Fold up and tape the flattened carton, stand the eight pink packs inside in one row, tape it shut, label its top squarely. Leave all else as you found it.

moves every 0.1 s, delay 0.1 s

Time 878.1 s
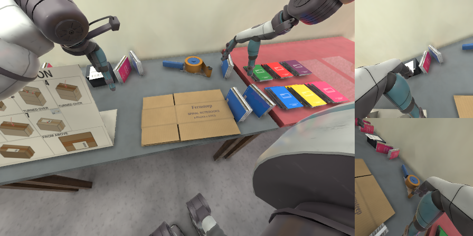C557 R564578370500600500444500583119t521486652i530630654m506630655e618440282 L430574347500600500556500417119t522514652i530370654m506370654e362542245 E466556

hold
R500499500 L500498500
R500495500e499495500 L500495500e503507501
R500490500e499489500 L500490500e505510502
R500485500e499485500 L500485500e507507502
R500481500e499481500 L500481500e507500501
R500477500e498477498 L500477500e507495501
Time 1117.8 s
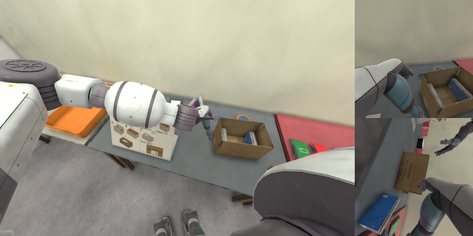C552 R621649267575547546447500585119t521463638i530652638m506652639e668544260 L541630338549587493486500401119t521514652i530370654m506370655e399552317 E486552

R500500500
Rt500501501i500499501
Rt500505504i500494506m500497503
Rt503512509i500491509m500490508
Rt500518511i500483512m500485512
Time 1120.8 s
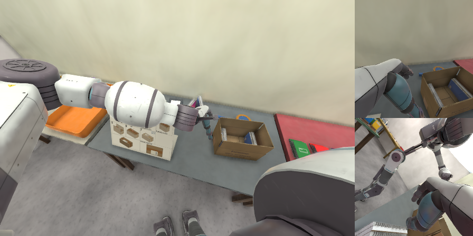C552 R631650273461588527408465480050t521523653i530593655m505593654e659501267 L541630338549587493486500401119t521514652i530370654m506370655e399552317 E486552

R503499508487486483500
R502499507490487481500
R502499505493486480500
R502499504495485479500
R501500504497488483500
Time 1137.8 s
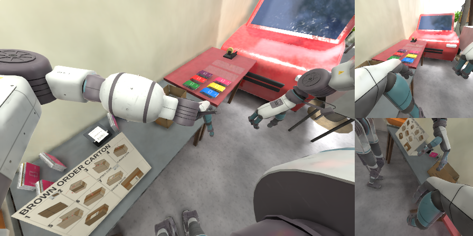C552 R607626334525597499404525512037t521529653i529586654m506586654e648480269 L541622338549587493486500401119t521514652i530370654m506370655e398546317 E486552

hold
hold
hold
hold
hold
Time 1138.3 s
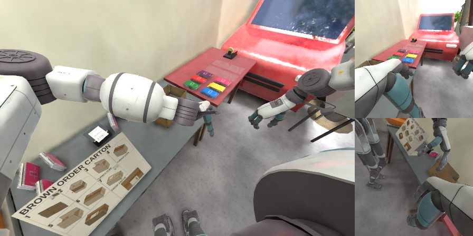C552 R607626334525597499404525512037t521529653i529586654m506586654e648480269 L541622338549587493486500401119t521514652i530370654m506370655e399547317 E486552

Le496516497
Le492532493
Le491540491
Le493539491
Le494539490
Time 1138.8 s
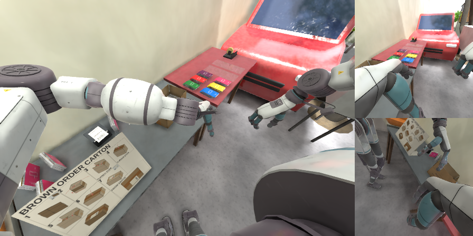C552 R607626334525597499404525512037t521529653i529586654m506586654e648480269 L541622338549587493486500401119t521514652i530370654m506370655e396557315 E486552

Le496539489
L501500500e498538488
Le499539487
Le500539486
Le502538486
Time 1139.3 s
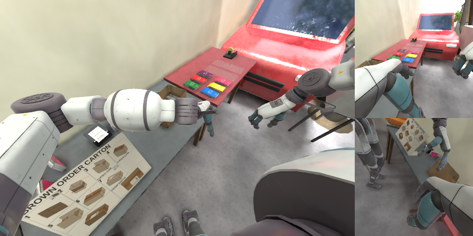C552 R607626334525597499404525512037t521529653i529586654m506586654e648480269 L541622338549587493486499401119t521514652i530370654m506370655e394576309 E486552

Le504538485
L500501499e505538484
Le507537484
Le509536483
Le509531485
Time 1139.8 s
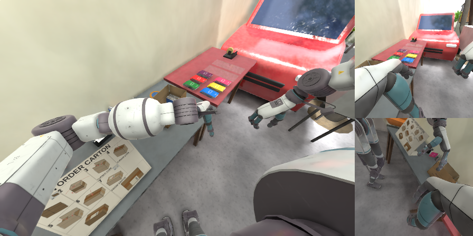C552 R607626334525597499404525512037t521529653i529586654m506586654e648480269 L541622338549587493486499401119t521514652i530370654m506370655e396596302 E486552

hold
hold
hold
hold
L480496505501503502500t500499500i500504501m500501499
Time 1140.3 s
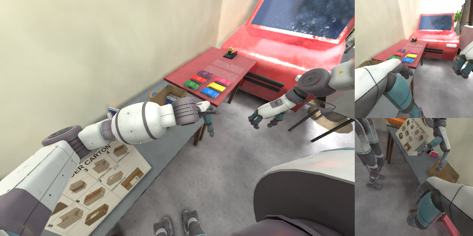C552 R607626334525597499404525512037t521529653i529586654m506586654e648480269 L541622338549587493487500401119t521514652i530370654m506370655e399604298 E486552

L459492510502507503500t500496501i500508501m500505499
L446493514503508504500t500492502i500510501m500508500
L446500513503508504500t500490501i500510500m500510500e452475480
L447504513502508504500t500489501i500510500m500511501e454476478
L448506514502508504500t500489500i500510500m500511500e457476476
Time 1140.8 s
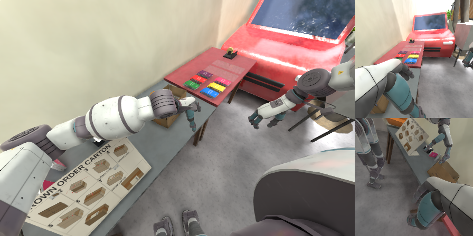C552 R607626334525597499404525512037t521529653i529586654m506586654e649481269 L519621344543590492475503403103t522504654i530383655m506379654e381595292 E486552

L449508514502508504500t500490500i500510500m500511500e460477475
L448507514503508504500t500491500i500511500m500511500e464477475
L448508513502508504500t500490500i500511500m500511500e467478475
L448509512502508504500t500491500i500511500m500511500e470479476
L448508513503508504500t500491500i500505500m500511500e474480477
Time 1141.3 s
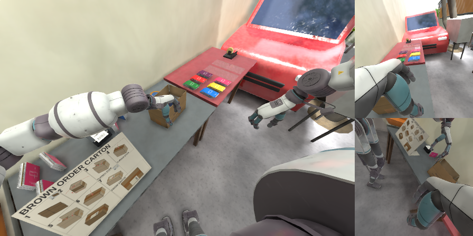C552 R607626334525597499404525512037t521529653i529586654m506586654e648481269 L492625351535593490460505408071t521489654i530400655m506396655e361583279 E486552

L449510513503508504500t500491500i500505500m500505500e477482477
L449509513502508504500t500492500m500505500e480483479
L449510513502507504500t500496499i500507499m500502499e482485480
L449511513502507504500t500501500i500501500m500502500e485487481
L448510513503508504500t500499500m500501500
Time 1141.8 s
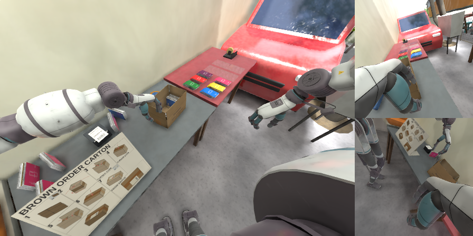C552 R607626333525597499404525512037t521529653i529586654m506586654e648480269 L464630357526596490448506415051t522478653i530409654m506406654e349574267 E486552

L448509513503508504500t500494499i500502500m500502500
L449512511502508505500t501485498i500508499m500504499
L450511512502508505500t500499500i500499500m499500500
L449511513503508504500m500499500
L449512513503508504500e495498492
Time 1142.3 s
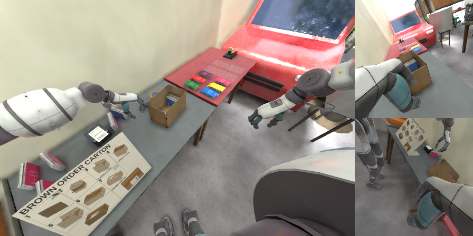C552 R607626334525597499404525512037t521529653i529586654m506586654e648481270 L437636364518598492435505424042t522472653i530411654m506408654e344570259 E486552

L449511512503508505500t500504500
L449511512503508505500
L449511512503508505500t500501500
L449512513502508505500
L449512513502508505500e502501503
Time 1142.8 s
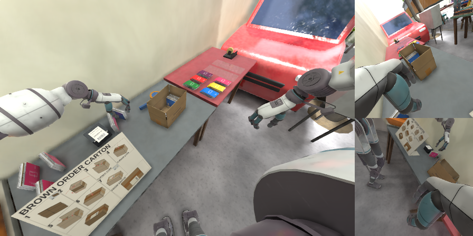C552 R607626334525597499404525512037t521529653i529586654m506586654e648480269 L410642371510599495424504435050t521477653i530407655m506407654e342571255 E486552

L449512513503508504500e502501504
L449511512503507504500e503502505
L449513511503507505500e505504508
L453511511503507505500e506503510
L471508507501505503500e504502508
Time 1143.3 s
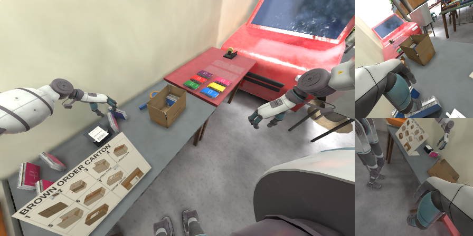C552 R607626334525597499404525512037t521529653i529586654m506586654e648480270 L383648378502600499416501446050t521477653i530407655m506407654e344573258 E486552

L490504503500502502500
hold
hold
L500499499
hold
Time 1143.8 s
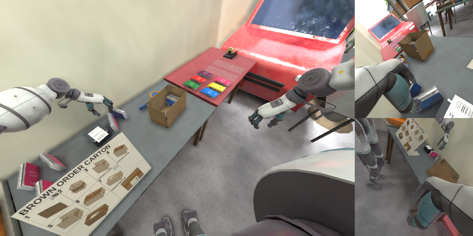C552 R607626333525597499404525512037t521529653i529586654m506586654e648480269 L378650379500600500414500449050t521477653i530407655m506407654e345573260 E486552

hold
L500501501
L500501500
hold
hold
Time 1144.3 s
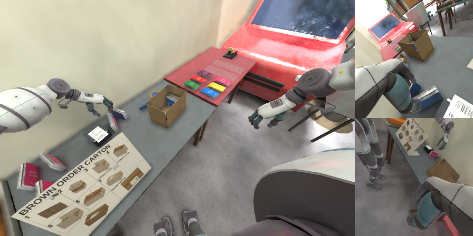C552 R607626333525597499404525512037t521529653i529586654m506586654e648480269 L378650379500600500414500449050t521477653i530407655m506407654e345573259 E486552

hold
L499518501
L498535501
L499541501500501500500
L499532502
L499525500
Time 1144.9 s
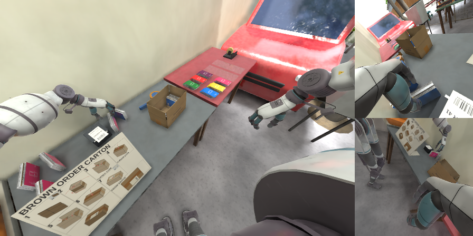C552 R607626333525597499404525512037t521529653i529586654m506586654e648480269 L377661379500600500414500449050t521477653i530407655m506407654e347579261 E486552

L501522499e505507503
L500513499
L500504500
hold
Lt500498500i500502500m500501500
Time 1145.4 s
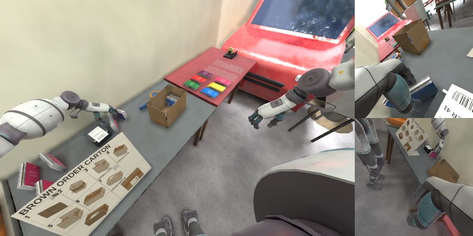C552 R607626333525597499404525512037t521529653i529586654m506586654e648480269 L377670379500600500414500449050t521477653i530407655m506407654e350582263 E486552

Lt500494500i500506500m500505500
Lt500491500i500509500m500508500
Lt500489500i500503500m500510500
Lt500489500i500498500m500511500
Lt500500499i500502500m500499500
Lt501496498i500508498m500498499
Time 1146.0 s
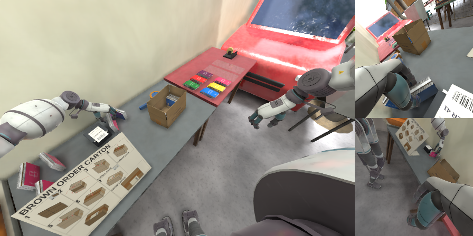C552 R607626333525597499404525512037t521529653i529586654m506586654e648480269 L377670379500600500414500449031t522466653i530412655m506417654e349582262 E486552

Lt501488496i500514497m500501498
Lt502482495i500514496m500505498
hold
Lt502483495i499515496m500506498
hold
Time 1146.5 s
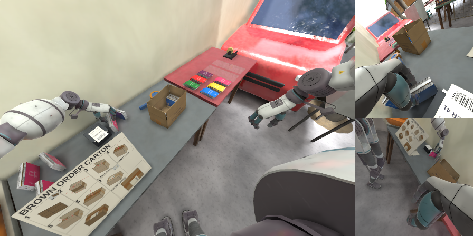C552 R607626333525597499404525512037t521529653i529586654m506586654e648480269 L377670379500600500414500449025t522463652i530417654m506416653e350582262 E486552

Lm500507498
hold
Lt502482495m500506499
L500499501
hold
hold
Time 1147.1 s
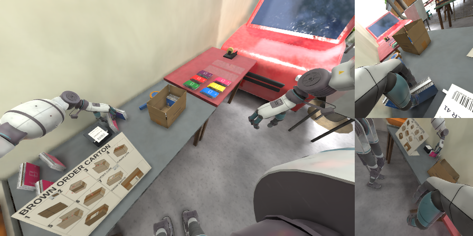C552 R607626333525597499404525512037t521529653i529586654m506586654e648480269 L377670379500600500414500449025t522463652i529418654m506418654e350582263 E486552

hold
L501481500
L501463500
L500448501
L501446499e489476495
L505446500e490475496
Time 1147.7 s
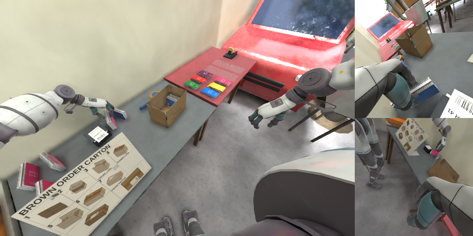C552 R607626334525597499404525512037t521529653i529586654m506586654e648480269 L377657380500600500414500449025t522463652i529418654m506417654e347577261 E486552

L512448503499498500500e493476499
L527458507498496501500e498481506
L539466511498495502500e502485512
L549473513497494502500e506488518
L550476513497493502500e508488521
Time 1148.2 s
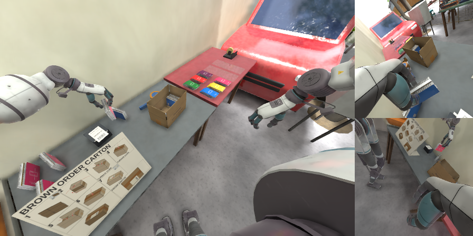C552 R607626334525597499404525512037t521529653i529586654m506586654e648480270 L387634382498600499416497445025t522463652i529418654m506418654e344567262 E486552

L552478514497493502500e511488524
L551481514498493502500e513489525
L552482514498493502500e516489527
L552483513498493503500e518489529
L553483513497493503500e520489531
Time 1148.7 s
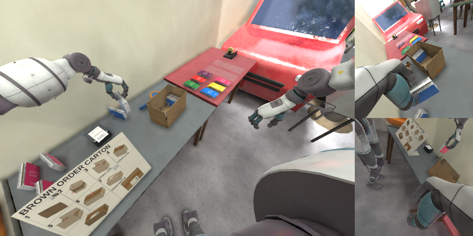C552 R607626334525597499404525512037t521529653i529586654m506586654e648480269 L414623389494600493424491435025t522463652i529418654m506418654e350561275 E486552

L553486513497493503500e523489532
L553486514498493502500e526489532
L553485515498493502500e528488533
L553488513497493503500e531490534
L554490513497493503500e534491534
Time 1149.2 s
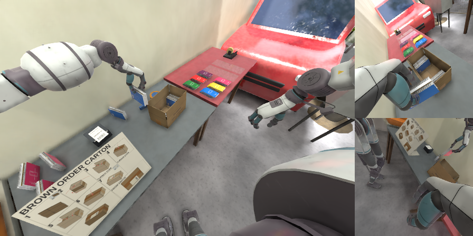C552 R607626334525597499404525512037t521529653i529586654m506586654e648480269 L441616396491599486434484426025t522463652i529418654m506418654e363555292 E486552

L554489515498493503500e537489532
L553494514498493503500e540490532
L552504513498493503500e542496530
L547509512498494503500e540500526
L530506508499496502500e526500516
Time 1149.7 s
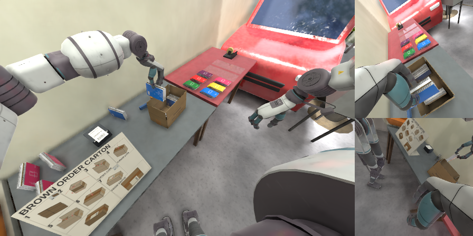C552 R607626333525597499404525512037t521529653i529586654m506586654e648480269 L469613402487597479446476420025t522463652i529418654m506418654e383551309 E486552

L511502503e509500505
Lt501482495m500507497
hold
hold
hold
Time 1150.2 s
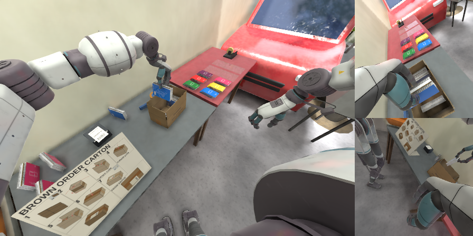C552 R607626334525597499404525512037t521529653i529586654m506586654e648480269 L476615404486597478449474418025t521463652i529418654m505418654e390551313 E486552

hold
L501500500
hold
hold
hold
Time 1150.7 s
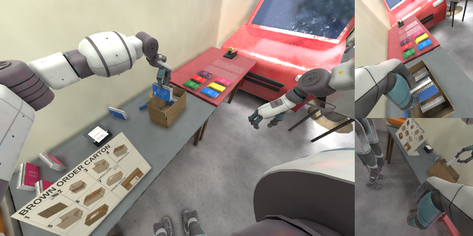C552 R607626333525597499404525512037t521529653i529586654m506586654e648480269 L476616404486597478449474418025t521463652i529419654m505418654e390551312 E486552

hold
L505510506496501504500
L509522512492501507500
L510538510493501506500
L505548504e516521505
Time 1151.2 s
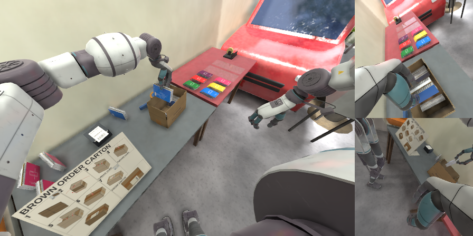C552 R607626334525597499404525512037t521529653i529586654m506586654e648480270 L478620406482595473449468420025t521463652i529419654m505418654e397552316 E486552

L500554500e507525499
L497552499e506525498
L498552499e508526497
L500553499e509528497
L501548500e508525497
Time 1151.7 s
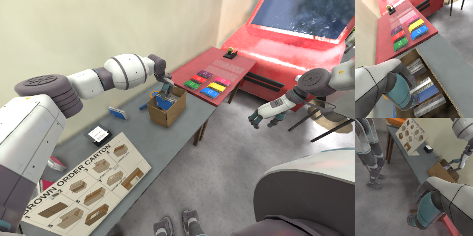C552 R607626334525597499404525512037t521529653i529586654m506586654e648480269 L479647407480593471450464421025t521463652i529419654m505418654e404565317 E486552

L500540499e506521497
L497527495e500514496
L494516491e493507494
L491506487
L490502485
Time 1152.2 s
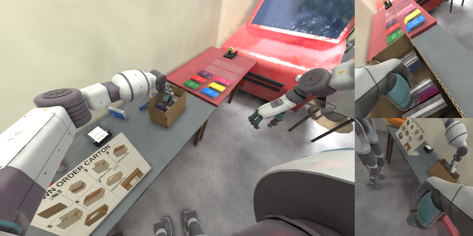C552 R607626333525597499404525512037t521529653i529586654m506586654e648480269 L477665405480593471450464421025t521463652i529419654m505418654e405574315 E486552

L490501484
L491501486
L493503490
L496505494
L499505497
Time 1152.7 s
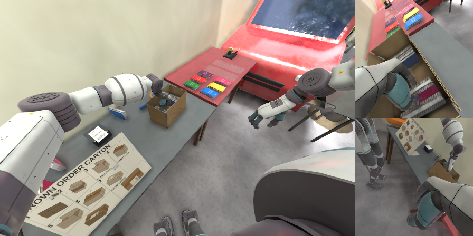C552 R607626333525597499404525512037t521529653i529586654m506586654e648480269 L473667398480594472450465421025t521464652i529419654m505418653e397575311 E486552

hold
Lt501481494i500513497
hold
L500501499t501486496i500510498m501504499
Lt500495499i500503499m500501500
Lt500501500i500500499m500499500
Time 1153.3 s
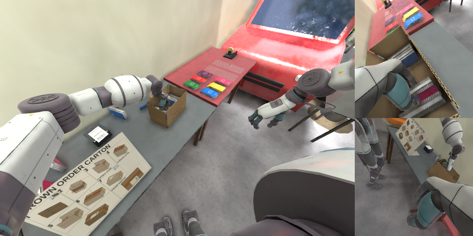C552 R607626334525597499404525512037t521529653i529586654m506586654e648480269 L472668398480594471450465421026t521465653i529419654m506418653e397576311 E486552

Li500499500
Li500499500m500499500
Lt500501500i500499500m500499500
Lt500502500i500498500m500498500
Lt500503500i500498500m500497500
Lm500498500
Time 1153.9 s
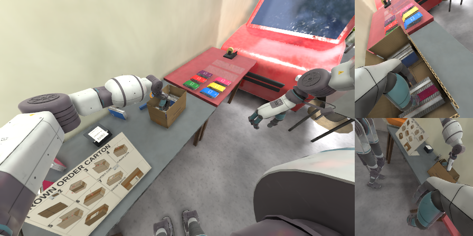C552 R607626333525597499404525512037t521529653i529586654m506586654e648480269 L472668398480593471450465421030t521466652i529416654m505416653e397576311 E486552

Lt501503500m500500499
Li500501500m500501500
Lt501504501
hold
Li500501500
Lt501504501
Lt501505501
hold
L500499499
L500491499
L499481500t501505501
L500469501t500505501e493481502
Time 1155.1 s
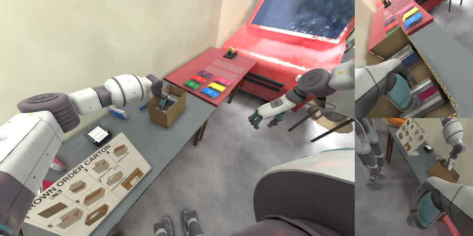C552 R607626333525597499404525512037t521529653i529586654m506586654e648480269 L472666398480593471450464421033t522469653i529416654m505415653e397575311 E486552

L501461502t499501500i500499500e494477503
L502453504i500498501m500499501e495475504
L503450504e496474504
L503448505i500498501m500499501e497474504
L503450505e499475504
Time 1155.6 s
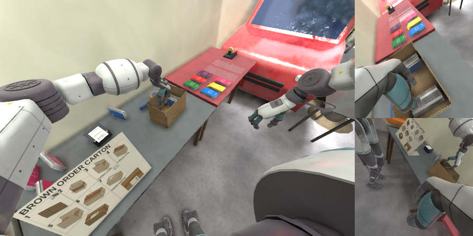C552 R607626334525597499404525512037t521529653i529586654m506586654e648480269 L473643399480594471450465421036t521471653i529414655m505414654e393564312 E486552

L502468503m500499500
L501489501
hold
hold
hold
